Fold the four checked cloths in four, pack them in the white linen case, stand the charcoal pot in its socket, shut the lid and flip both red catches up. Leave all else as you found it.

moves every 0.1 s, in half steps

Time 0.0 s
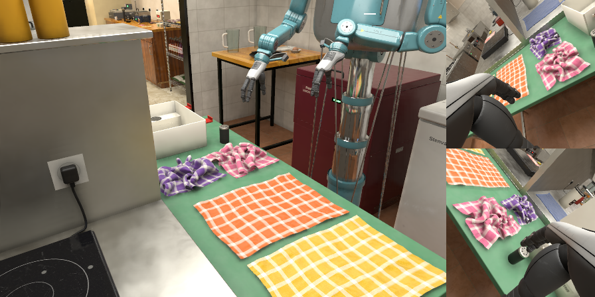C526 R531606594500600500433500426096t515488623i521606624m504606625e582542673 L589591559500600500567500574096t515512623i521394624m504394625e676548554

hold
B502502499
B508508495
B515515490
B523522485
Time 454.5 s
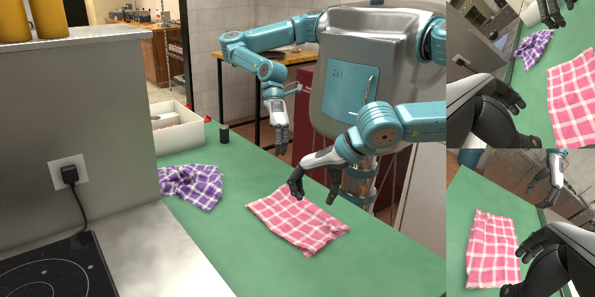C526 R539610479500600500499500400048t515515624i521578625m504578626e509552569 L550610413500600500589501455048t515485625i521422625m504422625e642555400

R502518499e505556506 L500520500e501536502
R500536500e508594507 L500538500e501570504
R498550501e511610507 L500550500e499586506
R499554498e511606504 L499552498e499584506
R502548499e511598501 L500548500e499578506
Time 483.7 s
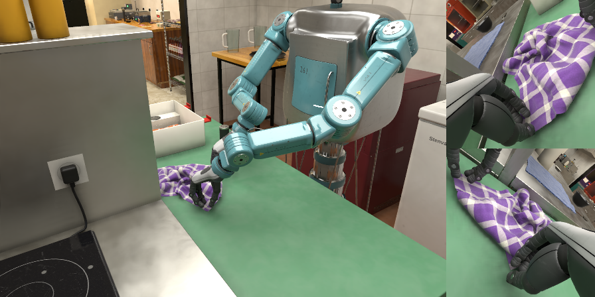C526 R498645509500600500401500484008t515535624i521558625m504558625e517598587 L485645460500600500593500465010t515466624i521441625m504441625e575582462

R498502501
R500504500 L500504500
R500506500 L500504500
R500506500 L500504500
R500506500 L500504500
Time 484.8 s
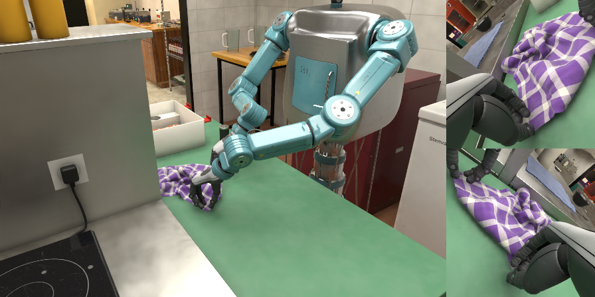C526 R498646509500600500401500484008t515535624i521558625m504558625e517599587 L485646460500600500594500465010t515466624i521441625m504441625e574582463

R508506507500498500500 L507506502500498500500i500500501
R518506519502492499500 L521506507500492500500
R524506530502488499500i500501500 L534506511500488500500
R526506533502486499500 L540506515500486500500
R525506531502486499500i500501500 L538508516500486497500
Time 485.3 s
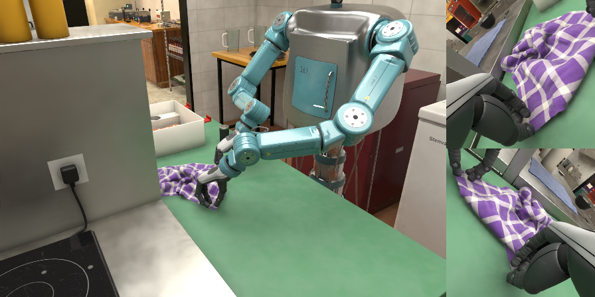C526 R502646514499600499403499477008t515535624i521558625m504558625e517600593 L490646462499600500596501472010t515466624i521441626m504441625e583586458

R523506533502486499500 L535508516500488497500
R520506532502486499500 L535508516500488497500
R519506531502486499500t499500500 L536508517499486498500
R518506529503486498500 L536508517500486500500
R516506530503488498500 L535508518502486499500t501500500i500500499
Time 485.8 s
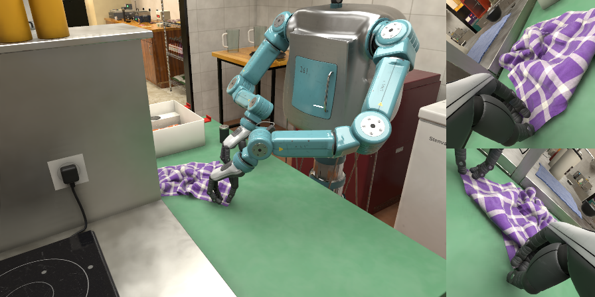C526 R507646521500600500406500465008t515536624i521559625m504558625e516601602 L499646467499600500599501483010t515466624i521441626m504441625e594591455

R514506530502488499500i500500501 L535508518500486497500
R511506530502488499500 L535508521500486497500i500499500
R511506530502488499500 L535506521500486497500
R511508530502488499500 L535506521500484497500
R509508531502488499500 L532508521500484500500t500502501
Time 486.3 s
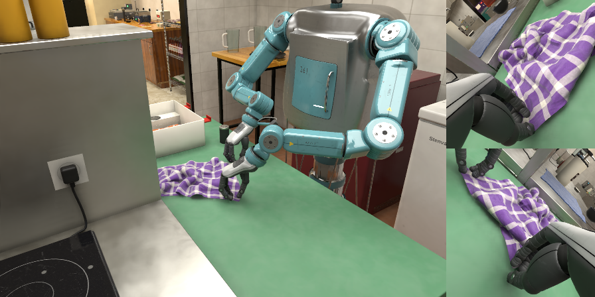C526 R510646528500600499411499455008t515536624i521558626m504558625e514600611 L507646472500600500600500496009t516465624i521440625m504441625e602595455

R506508531502488499500 L533508522500486500500
R506506531502488499500 L533506522500486497500
R506506531503488498500i500501500 L533506522500484497500
R507508528503488498500 L531508524499484498500
R507506528502488499500 L531508524499486498500t500502500
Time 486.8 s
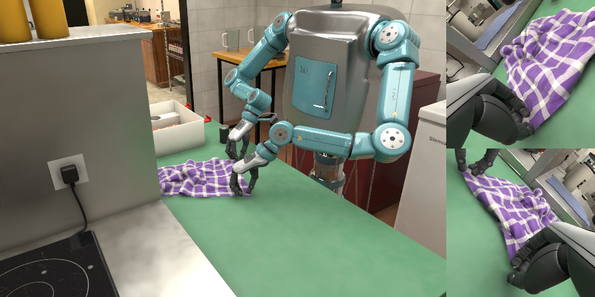C526 R511646535500600500416500446008t515536624i521558626m504558625e513598620 L514646478499600500600501510009t515465624i521440625m504441625e608600458

R507506528502488499500 L531508524502486499500t500503500
R507506528502488499500 L533508522502484499500
R507506525502488499500 L533506522500484497500t501503501i500501500
R509506524503488500500 L531506524500486497500
R509506524502490499500i499500499 L531506524499488498500
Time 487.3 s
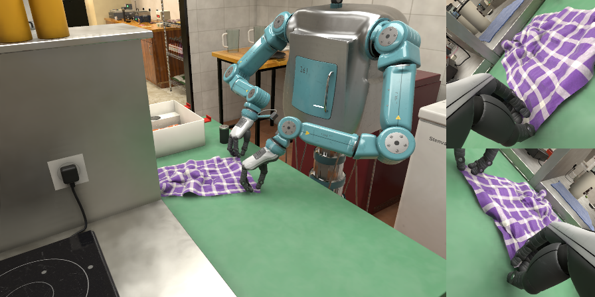C526 R513646541500600500422500437008t515536624i521559626m504558625e512594628 L522646483499600500597500523011t515466625i521441625m504441625e614604461

R509506524502490499500 L531506524499488498500
R510506523502490499500 L531506524502488499500
R510504523502490499500t500499500 L531506524502490499500t500502500
R510504523502492499500i501501501 L531506524499490498500
R509506521500492500500 L531506524499488498500
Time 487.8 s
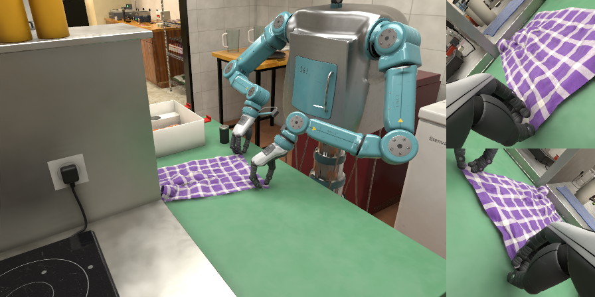C526 R515646547500600500428500431008t515536624i520559625m504558625e512591635 L529646489499600500595501532010t515466624i521441625m504441625e619607466

R509506521500490500500i501500501 L531506524500488500500
R510506523502490499500 L531506524502488499500t500501501
R510506523502490499500 L531506524500488497500
R510506520503492500500 L533506525500488497500
R510506520503492500500 L533506525499490498500t500501500
